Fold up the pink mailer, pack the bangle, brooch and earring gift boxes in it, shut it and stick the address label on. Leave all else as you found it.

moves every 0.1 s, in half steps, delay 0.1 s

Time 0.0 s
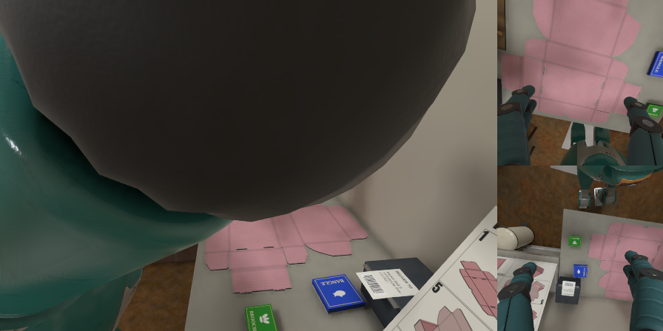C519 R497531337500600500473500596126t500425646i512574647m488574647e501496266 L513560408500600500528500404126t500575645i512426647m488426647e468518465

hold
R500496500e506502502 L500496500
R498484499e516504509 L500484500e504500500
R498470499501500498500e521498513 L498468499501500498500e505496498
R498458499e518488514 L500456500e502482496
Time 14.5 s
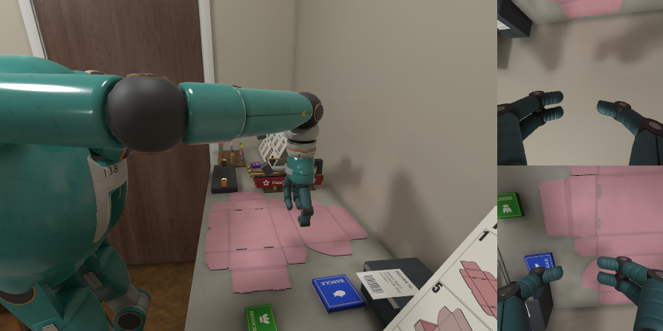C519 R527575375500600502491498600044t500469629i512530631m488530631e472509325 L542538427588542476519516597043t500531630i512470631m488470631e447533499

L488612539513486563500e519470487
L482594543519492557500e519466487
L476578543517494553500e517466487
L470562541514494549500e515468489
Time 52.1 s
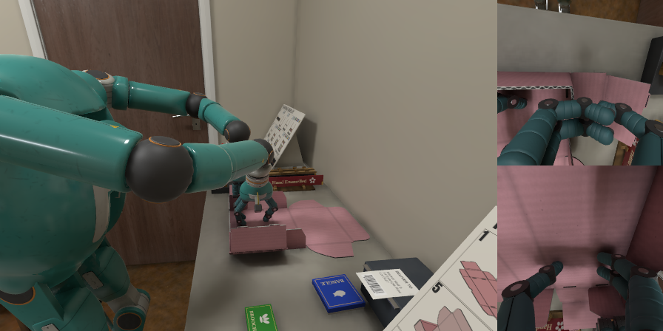C519 R503599415495595531400498491050t500466646i512533646m488533646e469530334 L492594438498599516492483598000t500531629i512522599m488526598e454524491

Li500495505
R498524498t500505500i500497502m500495500 Li500497505m500497501
R496510498i500495501 Li500499505
R494488498t500505500i500495500 Li500500506
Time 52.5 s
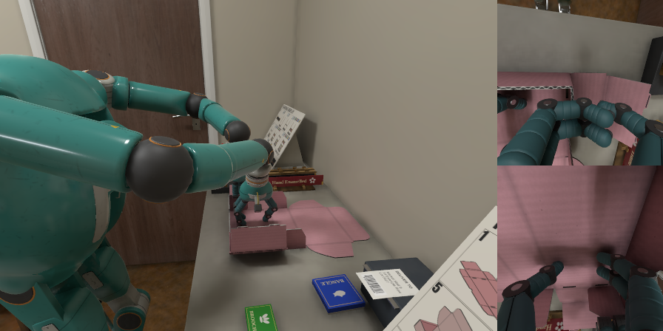C519 R503599415495595531400498491046t500468646i512531646m488531647e469530334 L491594438498599516492484598000t500531629i512521596m488522597e454524491

R494460496t500505500i500495500m500495500 Li500501506
R494436498t500507498i500495498m500496499 Li500500507
R490432500t500515495i500489497m500489497 Li500499509
R480444497t500503500i500498500m500498500 Li500496509
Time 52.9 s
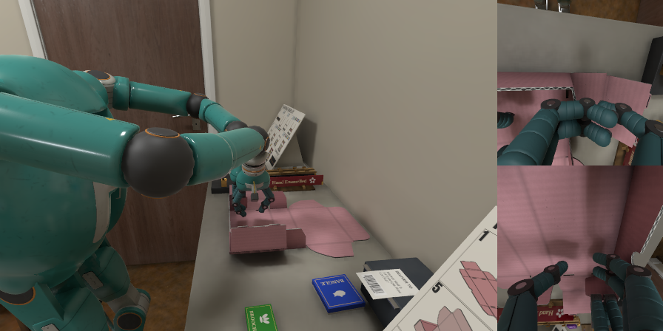C519 R501589414497595531400500492034t500475645i512525646m488526646e470526330 L491594438498599517492483598000t500531629i512524597m488522597e454524491

R466458498t500497501i500501501m500501501 Li500494509
R450476498e501480478 Li500492507
R440494497 Li500491505
R444518497 Li500491505
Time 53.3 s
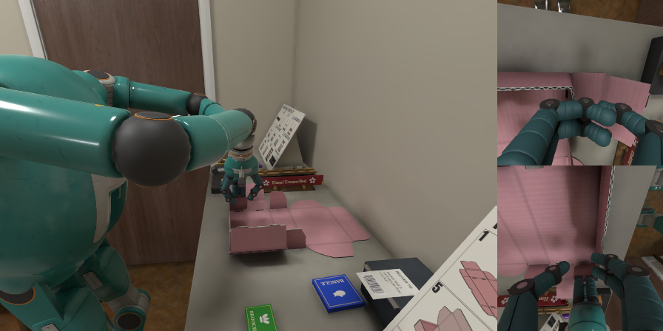C519 R493581414498595531400500492032t500475645i512524646m488524646e471520326 L492594438498599517492483598000t500531629i512522597m488522597e454524491

R460542498
R476552499 Li500496507
R490546500 Li500500508
R498530500 Li500503504
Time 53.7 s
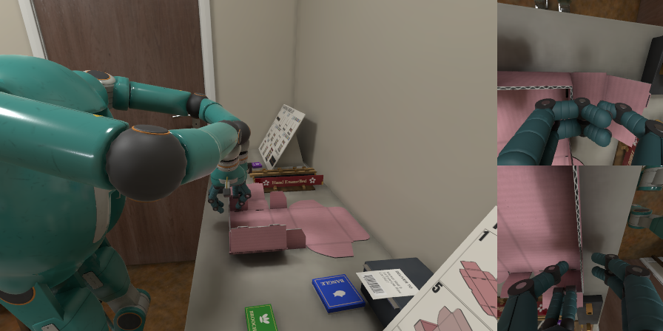C519 R485588414497595532400500492033t500474645i512525646m488525647e470524323 L492594438498599517492483598000t500531629i512518596m488522597e454524491

R502516500 Li500505502
Li500505501
Li500504503
Li500500507
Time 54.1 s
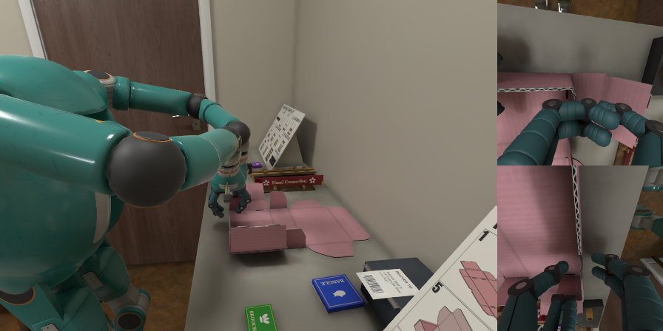C519 R485591413497595532400500492033t500474645i512525646m488525647e469526323 L491595438498599517492483598000t500531629i512526594m488522597e454525491

Li500495509
Li500492507
R498504500 Li500491504
Li500491502
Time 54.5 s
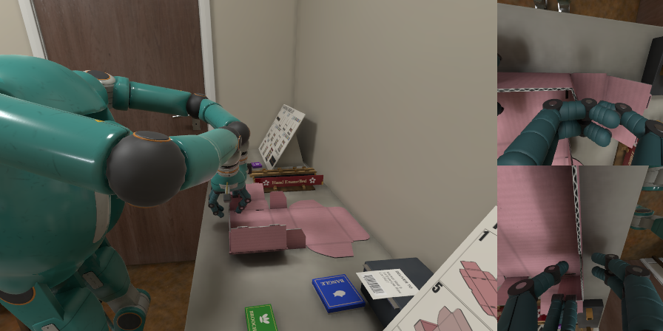C519 R485591413497595532400500492033t500474645i512525646m488525647e469526323 L491595438498599517492483598000t500531629i512525595m488522597e454525491

Li500491504
Li500492508
Li500495513
Li500497510
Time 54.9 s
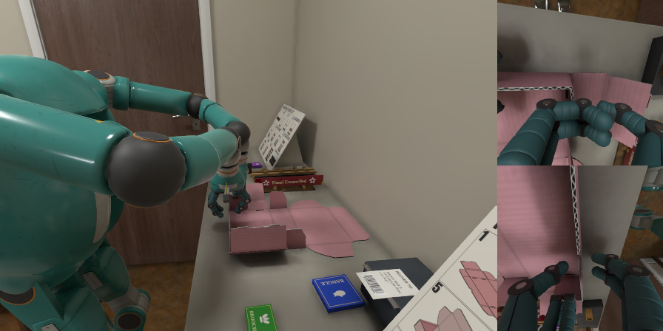C519 R485591413497595532400500492033t500474645i512525646m488525647e469526323 L492595438498599517492483598000t500531629i512518594m488522597e454525491

Li500500507
Rt500502500i500497500m500497500 Li500503505
Rt500504500i500496500m500495500 Li500505502
Ri500496500 Li500505502
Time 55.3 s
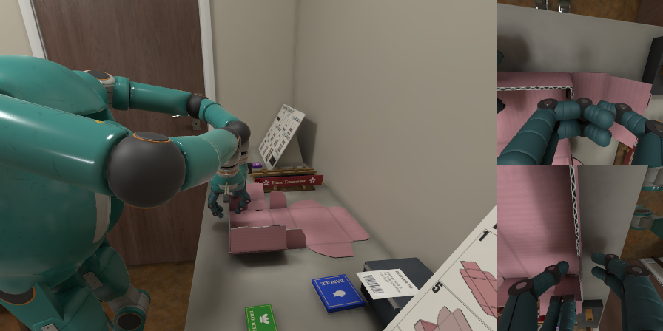C519 R485591413497595532400500492032t500475645i512524646m488524647e469526323 L491595438498599516492483598000t500531629i512522596m488522597e454524491

Rt500504500i500496500m500495500 Li500503504
Rt500504500i500496500m500495500 Li500500507
Ri500496500m500495500 Li500495510
Rt500504500i500496500m500495500 Li500492509
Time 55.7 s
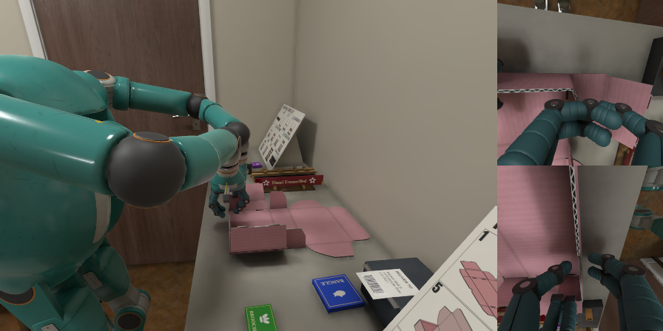C519 R485591413497595532400500492021t500480645i512519646m488518647e469526323 L491595438498599517492483598000t500531629i512527595m488522597e454525491

Rt500504500i500496500m500495500 Li500492506
Ri500496500m500495500 Li500491503
Rt500504500i500496500m500495500 Li500491504
Rt500504500i500496500m500495500 Li500492506
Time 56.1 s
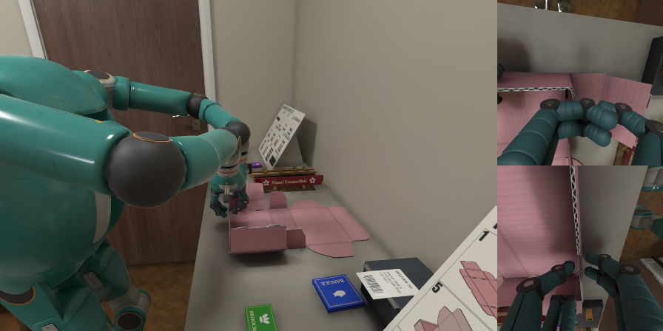C519 R485591413497595532400500492012t500484645i512515646m488513647e469526323 L491595438498599517492483598000t500531629i512522594m488522597e454525491

Ri500496500m500495500 Li500494511
Rt500504500i500496500m500495500 Li500496511
Rt500504501i500496501m500499500 Li500499509
Ri500496500 Li500501506
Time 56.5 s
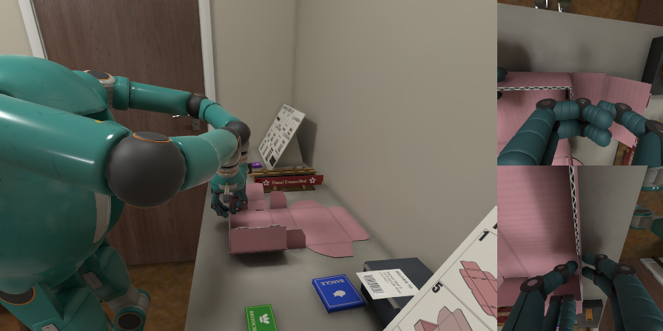C519 R485591413497595532400500492004t500488645i512510646m488508647e469526323 L492594438498599517492483598000t500531629i512519596m488522597e454524491

Rt500504500i500495500 Li500503504
Rt500501499i500498499m500498499 Li500504503
Rt500510495i500491496m500490496 Li500503504
Rt500520488i500483491m500482491 Li500501507
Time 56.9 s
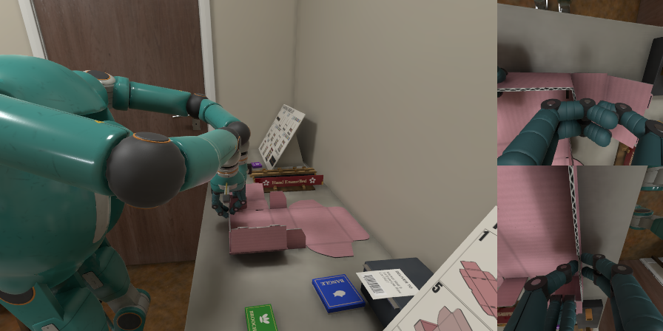C519 R485591413497595532400500492001t500491646i512508647m488509647e469526323 L491595438498599517492483598000t500531629i512524595m488522597e454525491

Rt500528482i500477487m500476487 Li500497509
Rt500527483 Li500492510
Rm500478488 Li500492507
Li500491504
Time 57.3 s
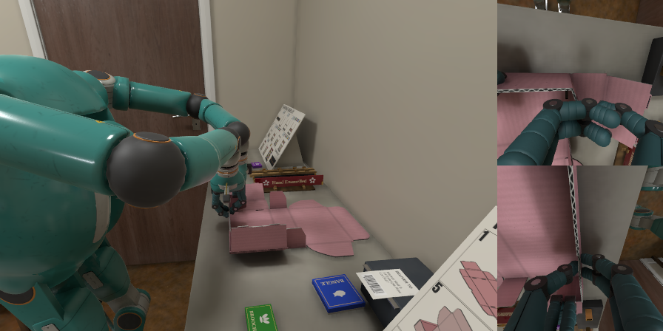C519 R485591414497595531400500492000t500493644i512507646m488507646e469526323 L491595438498599517492483598000t500531629i512525596m488522597e454525491

Li500491504
Li500492506
Li500493510
Li500495512
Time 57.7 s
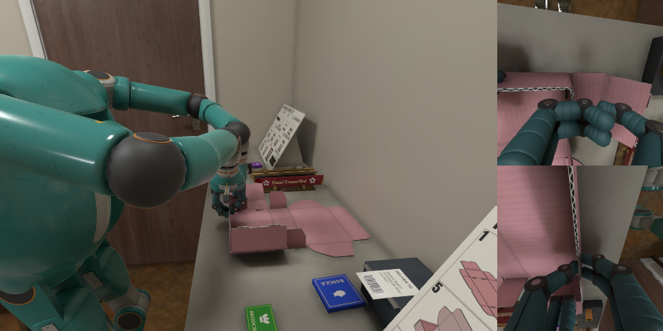C519 R485591414497595532400499492000t500493644i512507646m488507646e469526323 L491595438498599517492483598000t500531629i512520594m488522597e454525491

Li500497510
Li500500508
Li500502506
Li500503504
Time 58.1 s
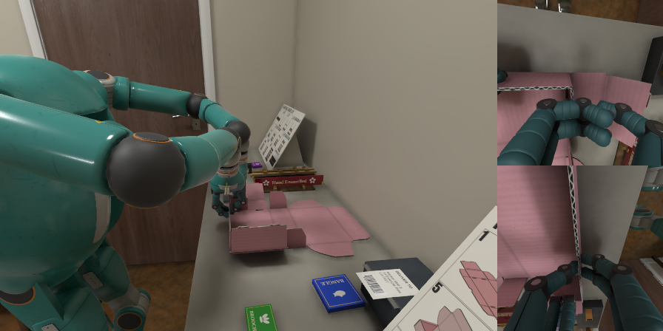C519 R485591414497595532400499492000t500493644i512507646m488507646e469526323 L491594438498599516492484598000t500531629i512520596m488522597e454524491

Li500503504
R502502500 Li500501505
R502506500 Li500499507
R500510500 Li500495508
